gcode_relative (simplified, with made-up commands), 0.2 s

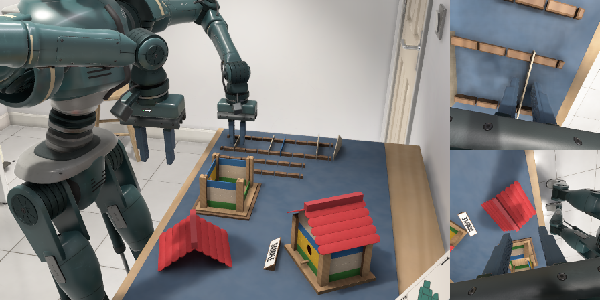R 354 -207 1083, -2 9 -100, -99 -17 0, 40. L 294 345 868, 1 0 -100, -99 -16 -1, 20. Base. Camera 813 -945 1513, -36 82 -44, 92 39 -1

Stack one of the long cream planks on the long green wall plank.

T2 G91 G1 X-0.1 Y-0.1 Z-1.5 A0.0 B0.0 C0.0 S19.4
